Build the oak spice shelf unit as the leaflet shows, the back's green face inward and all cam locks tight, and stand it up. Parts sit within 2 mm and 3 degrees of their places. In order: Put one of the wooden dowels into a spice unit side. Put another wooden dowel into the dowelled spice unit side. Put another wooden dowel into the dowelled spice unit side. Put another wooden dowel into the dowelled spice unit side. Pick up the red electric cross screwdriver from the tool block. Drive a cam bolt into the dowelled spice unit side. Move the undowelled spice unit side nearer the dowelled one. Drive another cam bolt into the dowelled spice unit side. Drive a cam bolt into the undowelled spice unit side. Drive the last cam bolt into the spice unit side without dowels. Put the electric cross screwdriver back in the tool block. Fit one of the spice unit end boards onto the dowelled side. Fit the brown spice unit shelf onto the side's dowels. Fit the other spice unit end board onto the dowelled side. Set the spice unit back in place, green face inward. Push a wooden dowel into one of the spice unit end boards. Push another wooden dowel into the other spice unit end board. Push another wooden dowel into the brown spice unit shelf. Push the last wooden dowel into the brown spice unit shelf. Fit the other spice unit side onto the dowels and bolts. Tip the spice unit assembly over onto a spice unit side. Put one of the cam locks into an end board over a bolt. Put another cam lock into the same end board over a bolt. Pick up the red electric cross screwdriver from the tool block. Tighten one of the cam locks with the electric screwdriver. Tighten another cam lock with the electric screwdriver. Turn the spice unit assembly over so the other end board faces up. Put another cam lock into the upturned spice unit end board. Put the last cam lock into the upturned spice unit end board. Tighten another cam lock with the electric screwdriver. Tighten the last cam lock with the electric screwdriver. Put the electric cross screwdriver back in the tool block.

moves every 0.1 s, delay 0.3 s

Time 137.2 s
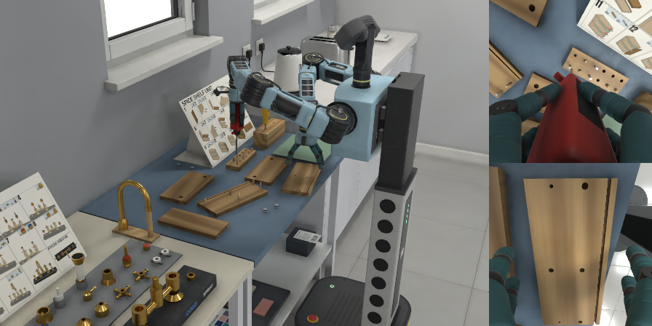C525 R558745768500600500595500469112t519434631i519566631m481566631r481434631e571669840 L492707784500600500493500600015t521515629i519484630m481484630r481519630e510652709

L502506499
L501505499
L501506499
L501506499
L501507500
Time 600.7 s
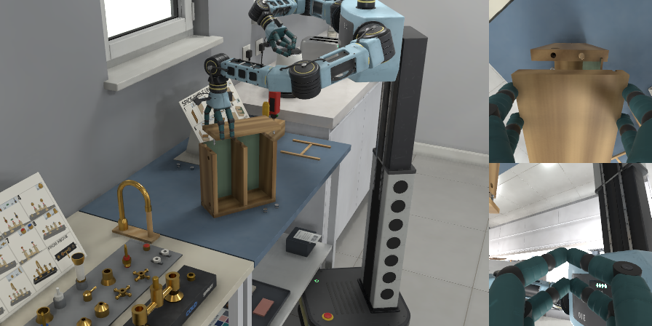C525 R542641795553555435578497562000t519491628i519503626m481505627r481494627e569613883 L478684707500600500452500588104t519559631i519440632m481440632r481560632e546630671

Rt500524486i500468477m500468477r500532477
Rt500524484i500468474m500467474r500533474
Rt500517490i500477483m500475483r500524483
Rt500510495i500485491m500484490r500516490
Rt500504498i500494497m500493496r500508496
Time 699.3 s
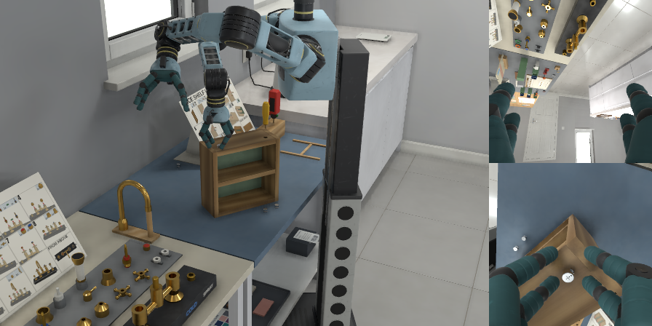C525 R476692695500600500402500520026t519480631i519522631m481521631r481480631e472620770 L443635630495571430600500493112t519566631i519434631m481434631r481565632e499579616

R499507502
R500507501
R501506501
R501504501
hold
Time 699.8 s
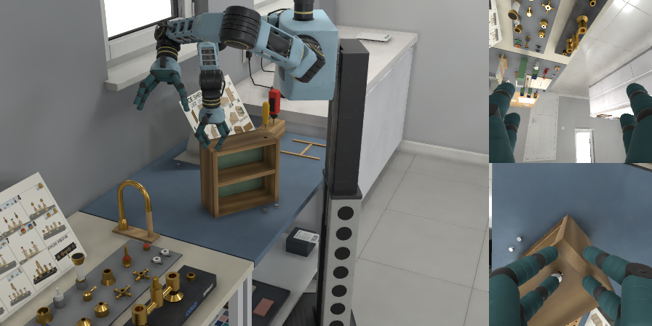C525 R473694696500600500402500520025t519480631i519521631m481521631r481479631e472621770 L443635630495571430600500493112t519566631i519434631m481434631r481565632e499579616

hold
R501493502i500499500m500499500r500501500
R500486503
R498482508
R495484515500501501500
R489490529500502500500
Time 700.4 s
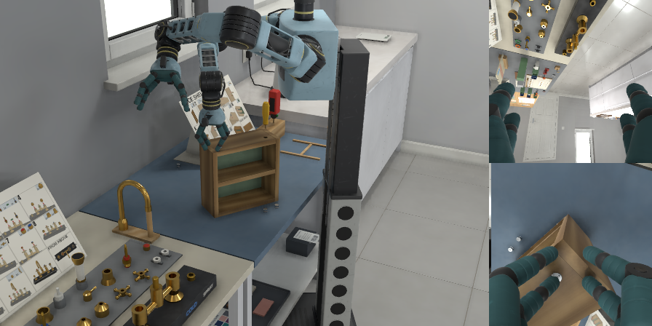C525 R473694696500600500402500520025t519480631i519520631m481520631r481480631e472621770 L443635630495571430600500493112t519566631i519434631m481434631r481565632e498579616

R482494542500503500500
R476498554500503500500
R473499562500503500500
R472500565500504500500
R471500567501504500500
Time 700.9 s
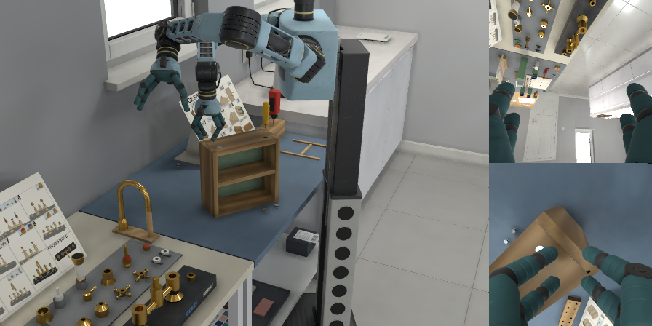C525 R468689706500600500402500522024t519480631i519520631m481520631r481480631e472618779 L443635630495571430600500493112t519566631i519434631m481434631r481565632e499579616

R471500567501504500500
R471499566501504500500
R471499566501504500500
R471500566501504500500
R471500566501504500500
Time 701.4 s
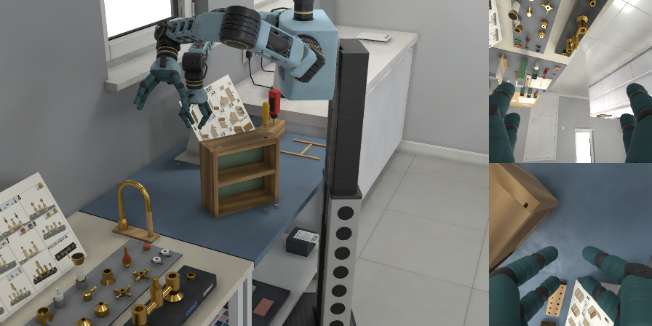C525 R455689733500600499404500527024t519480631i519520631m481520631r481480631e478616802 L443635630495571430600500493112t519566631i519434631m481434631r481565632e499579616

R472502565500504500500e521497526
R474508560500504501500
R477518554501504501500
R481534543501504501500
R485547533501504501500
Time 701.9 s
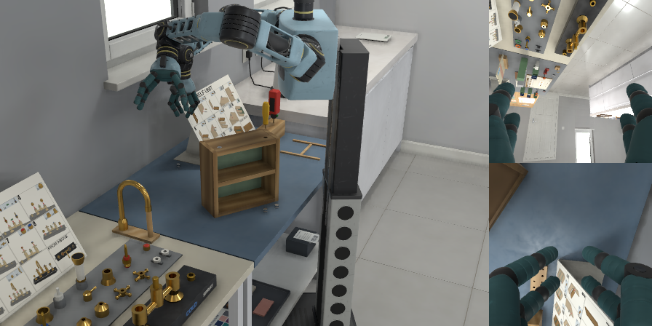C525 R442689761500600499406501533024t519480631i519520631m481520631r481480631e488615818 L443635631495571430600500493112t519566631i519434631m481434631r481565632e499579616

R489559525501504501500
R491565521501504501500
R491567519500503501500
R492568519500503501500
R492567519500504501500
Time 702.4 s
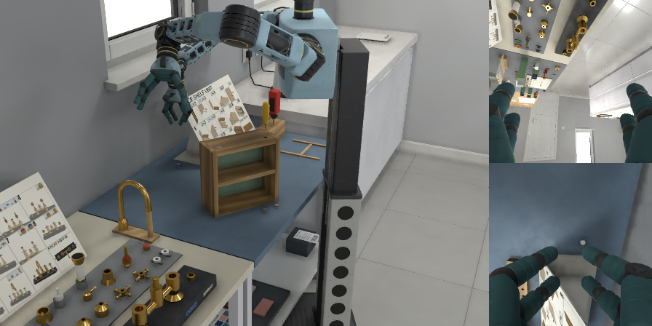C525 R434707778500600500408500539024t519480631i519520631m481520631r481480631e491620821 L443635631495571430600500493112t519566631i519434631m481434631r481565632e498579616

R493565518
R494556514500503502500
R495546510500502502500
R497534506
R499525502
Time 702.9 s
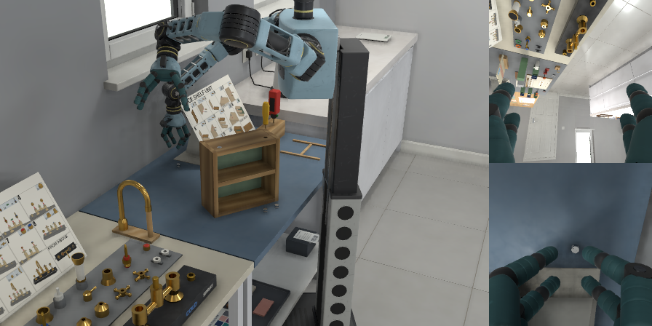C525 R430735786501600500410501543024t519480631i519520631m481520631r481480631e488634812 L443635631495571430600500493112t519566631i519434631m481434631r481565632e498579615

R500520499
R501516498
R502511499501501501500
hold
hold
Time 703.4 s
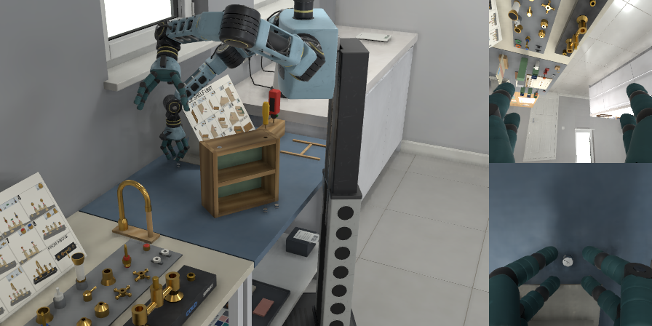C525 R428749789500600499410500545024t519480631i519520631m481520631r481480631e487645802 L443635631495571430600500493112t519566631i519434631m481434631r481565632e498579616

hold
R501499499
hold
hold
hold
hold
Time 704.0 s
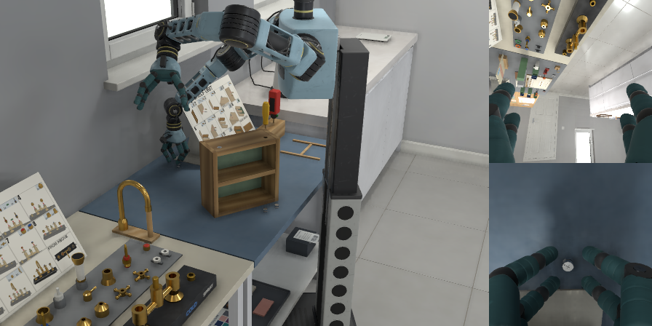C525 R428751789499600500411499545024t519480631i519520631m481520631r481480631e487647799 L443635631495571430600500493112t519566631i519434631m481434631r481565632e498579616

hold
R502498499
hold
hold
R502499499
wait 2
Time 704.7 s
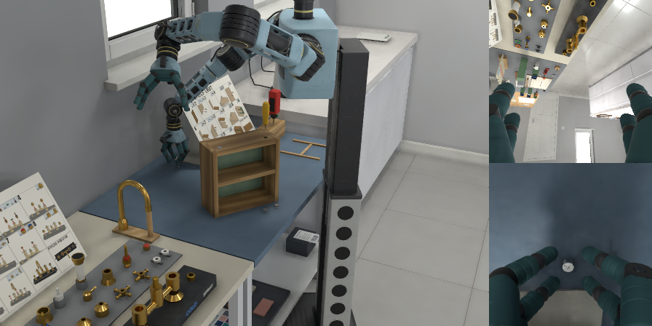C525 R428751788499600500411499545024t519480631i519520631m481520631r481480631e487647799 L443635631495571430600500493112t519566631i519434631m481434631r481565632e498579616

hold
R502506497
R502512495e498511483
R501516495e498514477
R501514497e499514476
R501509499e500511482
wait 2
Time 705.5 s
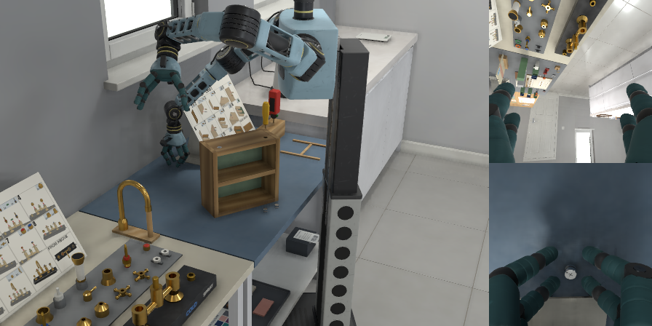C525 R429754787500600500411500545024t519480631i519520631m481520631r481480631e487649795 L443635631495571430600500493112t519566631i519434631m481434631r481565632e498579616

hold
R502499500
hold
Rt500505500i500495500m500495500r500505500
hold
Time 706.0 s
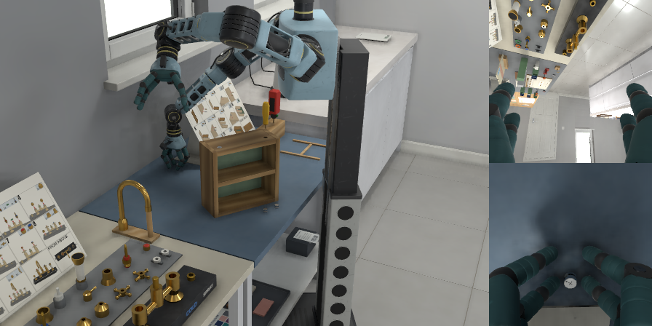C525 R428757787499600500411499545024t519480631i519520631m481520631r481480631e487652791 L443635631495571430600500493112t519566631i519434631m481434631r481565632e499579616

Rt500505500i500495500
Rt500505500i500495500m500495500r500505500
Rt500503499i500495499m500496499r500504499
Rt500502500i500498500m500497500r500503500
Rt500502498i500496498m500496498r500504498
Rt500505498i500492497m500491497r500509497
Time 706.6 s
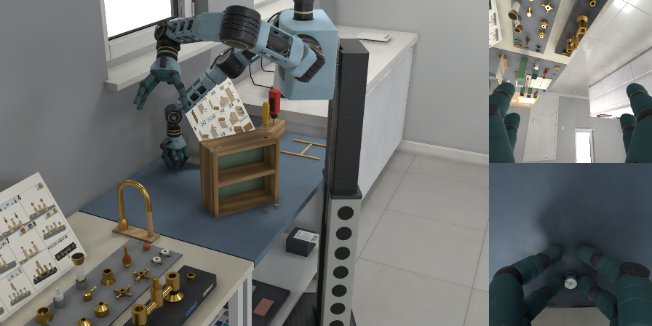C525 R428757787499600500411499545013t519485631i519515631m481515631r481485631e487652791 L443635631495571430600500493112t519566631i519434631m481434631r481565632e499579616

R502494500t500505498m500491496r500510496
R502486500
R501472500
R502457500
R502444500
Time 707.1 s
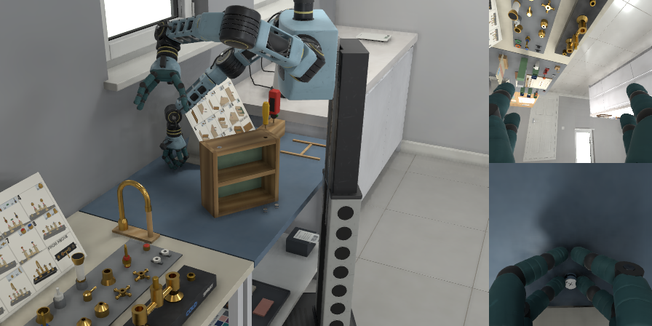C525 R428757787499600500411499545000t519491629i519507629m481513631r481487631e487652792 L443635630495571430600500493112t519566631i519434631m481434631r481565632e499579616

R502434500
R502429500
R502426500r500508497
R502426500
R501426500
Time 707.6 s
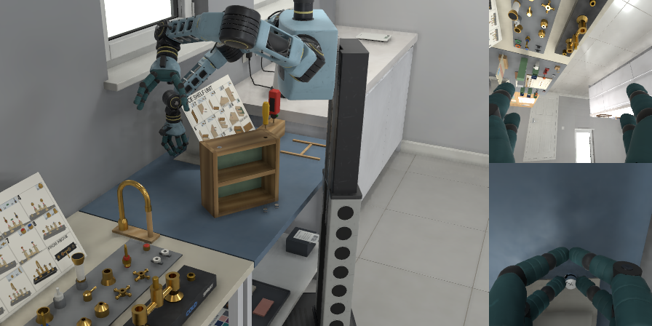C525 R428739787498600500411498545000t519492629i519506628m481513630r481487631e487638808 L443635631495571430600500493112t519566631i519434631m481434631r481565632e499579616

R501426500e507466516
R501426500
R501428500
R501434500
R501444500
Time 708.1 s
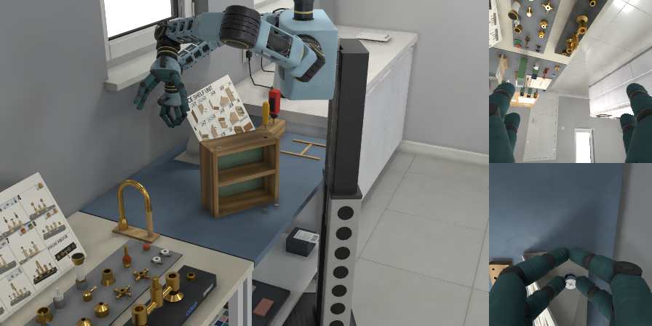C525 R428708787498600500411498545000t519492629i519506628m481513630r481487631e491622821 L443635631495571430600500493112t519566631i519434631m481434631r481565632e498579616

R501458499
R501472499
R501485499
hold
hold
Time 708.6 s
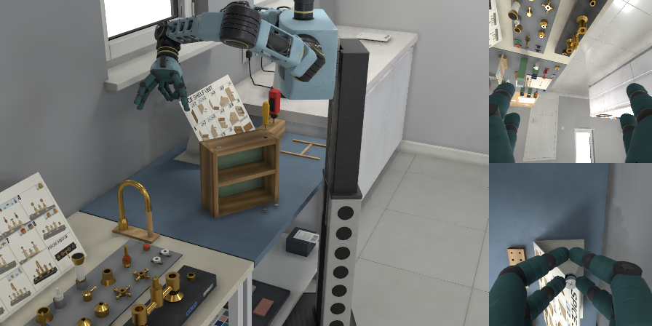C525 R429682787498600500411499545000t519492629i519506628m481513630r481487631e495612825 L443635631495571430600500493112t519566631i519434631m481434631r481565632e498579616

hold
B499500500
B492501500
B478502500
B463504501
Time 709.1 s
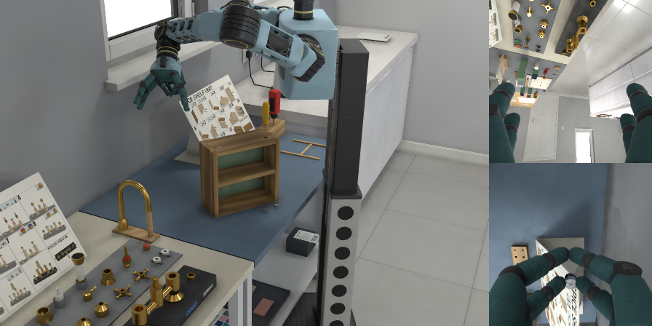C525 R428679787499600500411499545000t519492629i519506628m481513630r481487631e495611825 L443635631495571430600500493112t519566631i519434631m481434631r481565632e498579616

B451505501
B444506501
B442506501
B445506502
B453505501
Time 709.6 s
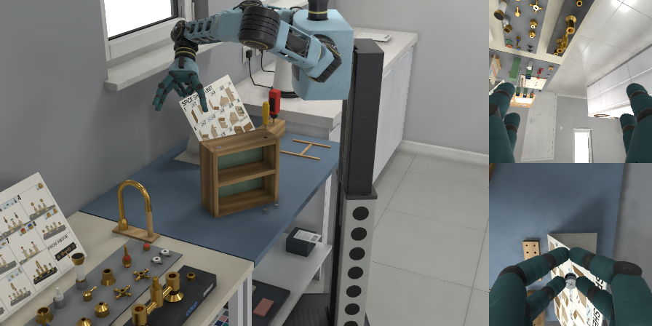C525 R445679785499600500411499545000t519492629i519506628m481513630r481487631e509611825 L460635629495571430600500494112t519566631i519434631m481434631r481565632e513579614

B465504501
B481502500
hold
hold
hold
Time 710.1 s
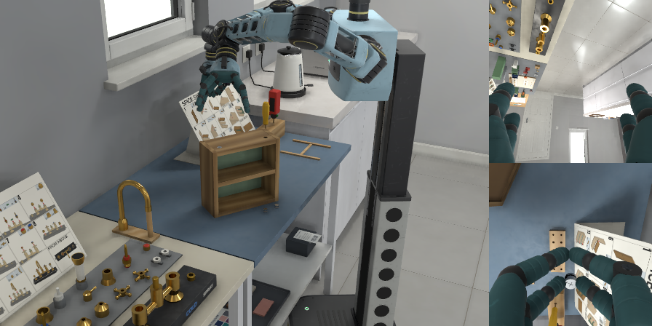C525 R471678783499600500411499545000t519492629i519506628m481513630r481487631e534611821 L486634626496571430600500494112t519566631i519434631m481434631r481565632e539579612

hold
hold
hold
hold
hold
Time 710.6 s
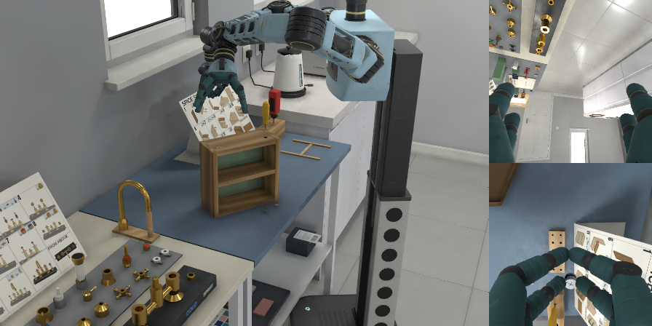C525 R469679783500600500411500545000t519492629i519506628m481513630r481487631e536611821 L484635627496571430600500494112t519566631i519434631m481434631r481565632e541579612

hold
hold
hold
hold
R508499492500495500500
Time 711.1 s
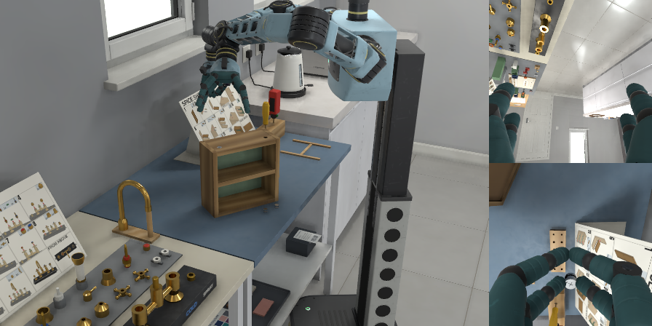C525 R470679783499600500411499545000t519492629i519506628m481513630r481487631e536611821 L485635627496571430600500494112t519566631i519434631m481434631r481565632e541579612

R514500483500490500500
R523502470500481500500
R532503459500473500500
R540503449500467500500
R545503443500463499500
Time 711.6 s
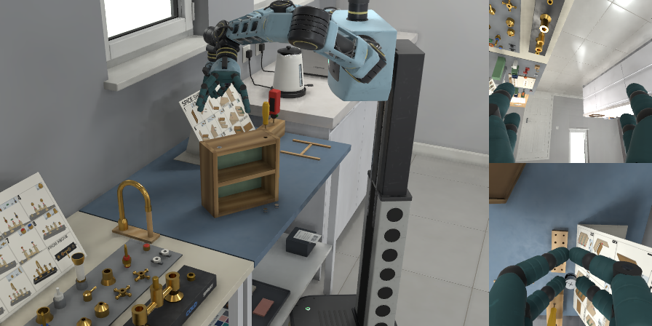C525 R472679780499600500408499538000t519492629i519506628m481513630r481487631e536611821 L486635627496571430600500494112t519566631i519434631m481434631r481565632e541579612

R548503441500461499500
R549504441500460499500
R548505442500460499500e480500480
R548505443499460499500e478500476
R547504444499460499500e476500470
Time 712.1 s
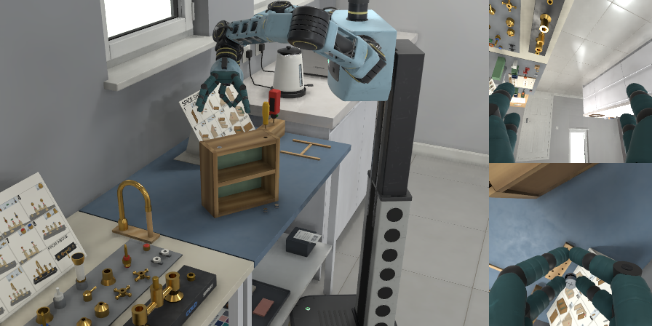C525 R489681758499600501401499489000t519492629i519506628m481513630r481487631e534612820 L486635627496571430600500494112t519566631i519434631m481434631r481565632e541579612

R548504445500460499500e474501465
R546504447500461499500
R543504450500463499500
R536504458499470499500
R528505469499477499500
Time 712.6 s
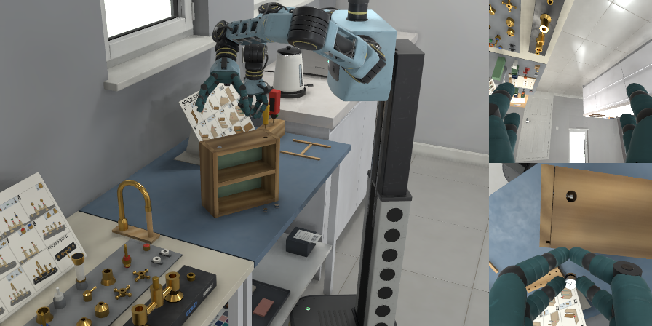C525 R509683734499600501423500436000t519492629i519506628m481513630r481487631e525612809 L485635627496571430600500494112t519566631i519434631m481434631r481565632e541579612

R518509481499486499500
R510513491499492500500
R504516497
R502516500
R501511501500500500500
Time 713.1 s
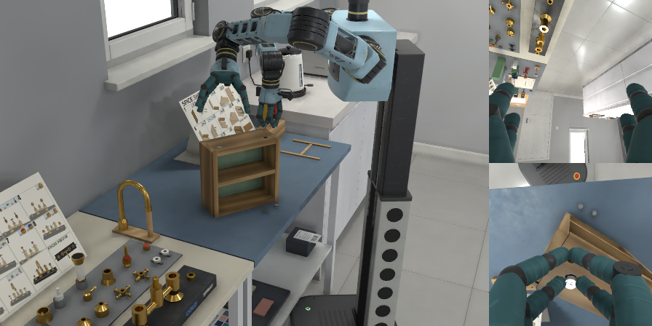C525 R522685719500600501452500412000t519492629i519506628m481513630r481487631e518614794 L486635626496571430600500494112t519566631i519434631m481434631r481565632e541579612

hold
hold
hold
hold
hold
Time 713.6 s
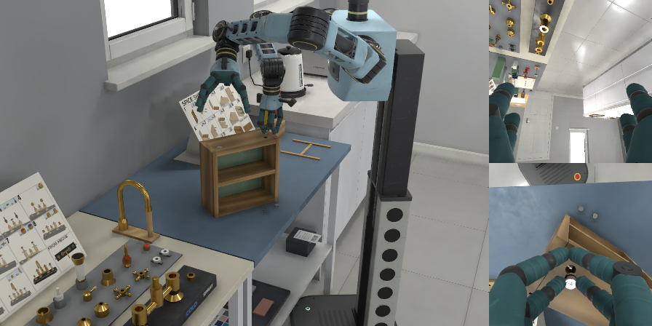C525 R522690719500600500453500412000t519492629i519506628m481513630r481487631e517616793 L485635626496571430600500494112t519566631i519434631m481434631r481565632e541579612

R501500501
hold
R501500501
hold
R501500501
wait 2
R501502501500501500500
R501504500500503500500
R501506500500505500500
R501507500500505500500
R501507500500504500500
R501507500
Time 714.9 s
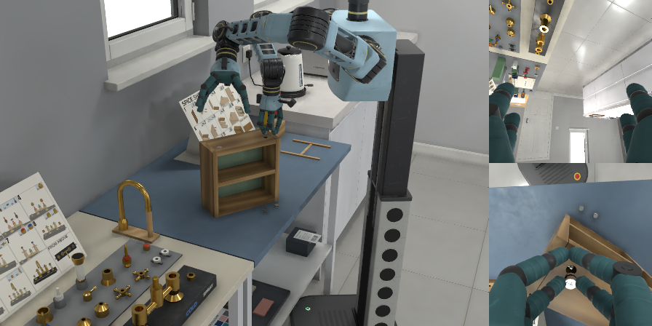C525 R522691719500600500452500412000t519492629i519506628m481513630r481487631e517617793 L485635627496571430600500494112t519566631i519434631m481434631r481565632e541579612

R501506500
R501505500
R501503500
hold
hold
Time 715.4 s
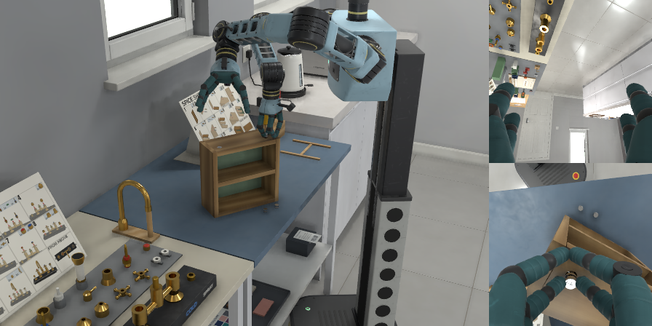C525 R522694719500600501448501415000t519492629i519506628m481513630r481487631e517619792 L485635626496571430600500494112t519566631i519434631m481434631r481565632e541579612

R501500501
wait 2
R501496501
R501491501
R501488501
R501488500
R502492500
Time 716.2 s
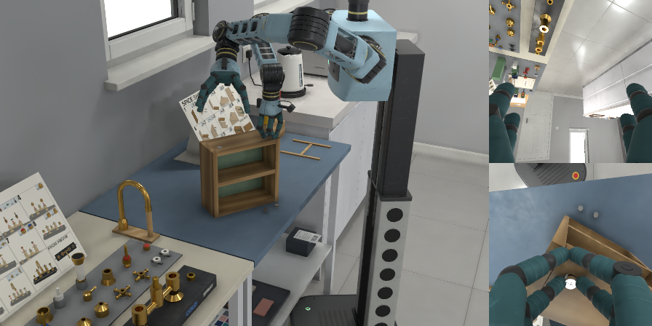C525 R522695719500600500448500415000t519492629i519506628m481513630r481487631e517619792 L485635626496571430600500494112t519566631i519434631m481434631r481565632e541579612

hold
hold
R501499501
hold
hold
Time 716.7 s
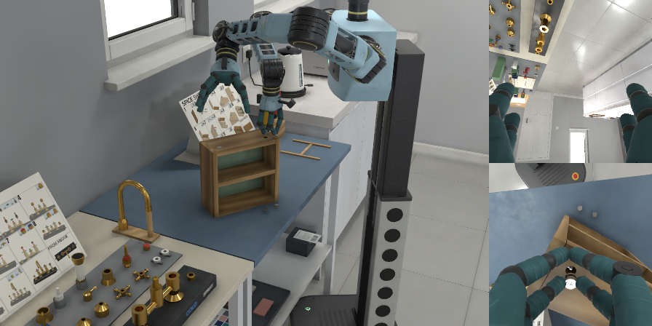C525 R522691719500600500448500415000t519492629i519506628m481513630r481487631e517617793 L485635626496571430600500494112t519566631i519434631m481434631r481565632e541579612

hold
R501503500
R501507500
R502509500
R502509501
R502507501
R501506501
hold
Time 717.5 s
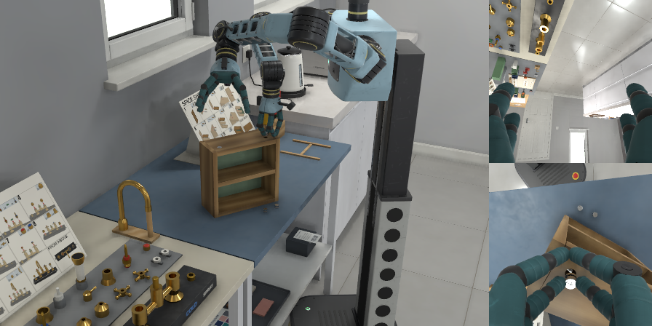C525 R522693719500600501448500415000t519492629i519506628m481513630r481487631e517618792 L485635626496571430600500494112t519566631i519434631m481434631r481565632e541579612

hold
hold
R501496500
R501491500
R501488500
R501488501
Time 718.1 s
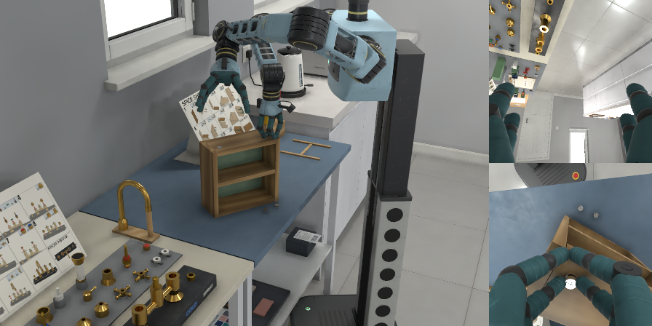C525 R522695719500600500448500415000t519492629i519506628m481513630r481487631e517619792 L486635626496571430600500494112t519566631i519434631m481434631r481565632e541579612

R502492501
hold
hold
hold
R500503500
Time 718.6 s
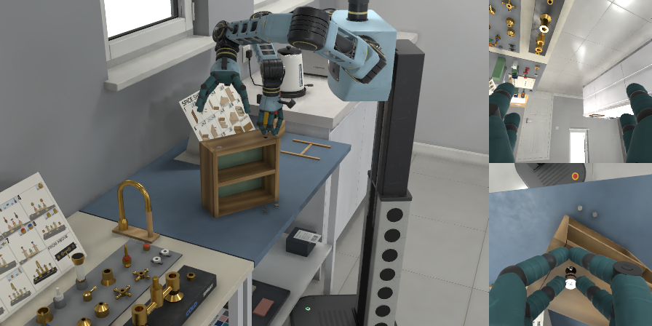C525 R522691719500600500448500415000t519492629i519506628m481513630r481487631e517617793 L486635626496571430600500494112t519566631i519434631m481434631r481565632e541579612

R500506500
R501508501
R501508501
R501508501
R501506501
R501504500
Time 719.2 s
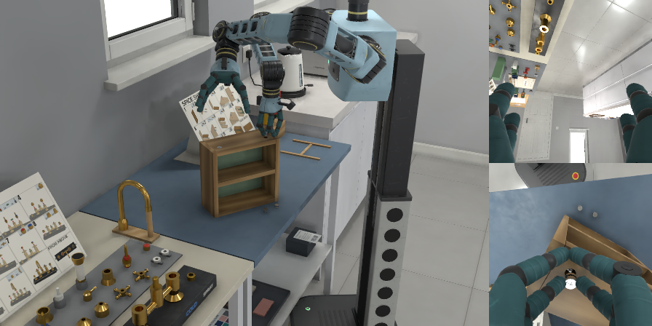C525 R522693719500600500448500415000t519492629i519506628m481513630r481487631e517618792 L485635626496571430600500494112t519566631i519434631m481434631r481565632e541579612

hold
hold
hold
R501495501
R501491501
R501488501
